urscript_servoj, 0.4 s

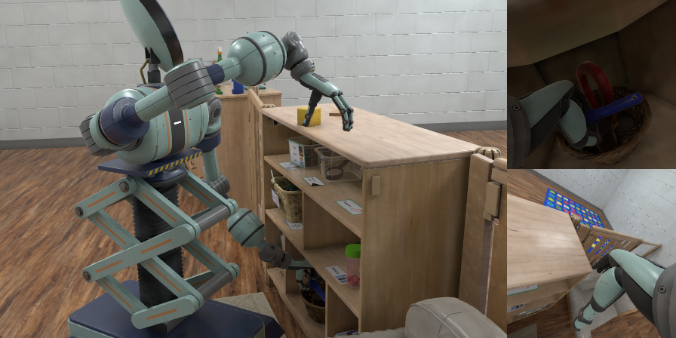R joints 114 11 -86 85 -103 90 -106, 567 47 895, 0 0 -100, 100 0 0, 96, tips 15 -12 123, 21 106 124, 4 106 125, -13 107 122. L joints -14 21 -10 65 99 26 -40, 377 425 196, 43 2 -90, -66 -67 -33, 13, tips 18 -27 107, 17 -66 108, 6 -45 62, -10 -44 55. Torso joints 95. Camera 1054 -1187 1146, -48 83 -27, 87 49 -3
servoj([1.9977, 0.1838, -1.5004, 1.4794, -1.8008, 1.5776, -1.8551]) # right
rq_move(0) # right
set_thumb([0.015, -0.012, 0.123]) # right
set_index([0.021, 0.106, 0.124]) # right
set_middle([0.004, 0.106, 0.125]) # right
set_ring([-0.013, 0.107, 0.122]) # right
servoj([-0.2466, 0.3685, -0.1757, 1.1369, 1.7366, 0.4464, -0.6921]) # left
rq_move(220) # left
set_thumb([0.018, -0.027, 0.107]) # left
set_index([0.017, -0.066, 0.108]) # left
set_middle([0.006, -0.045, 0.062]) # left
set_ring([-0.010, -0.044, 0.055]) # left
set_torso([0.095])

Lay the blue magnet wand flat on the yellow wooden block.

servoj([1.9981, 0.1835, -1.5000, 1.4785, -1.8005, 1.5777, -1.8558]) # right
servoj([-0.4028, 0.3532, -0.1699, 1.3632, 1.8845, 0.4929, -0.8517]) # left
rq_move(255) # left
set_thumb([0.018, -0.035, 0.103]) # left
set_index([0.019, -0.057, 0.105]) # left
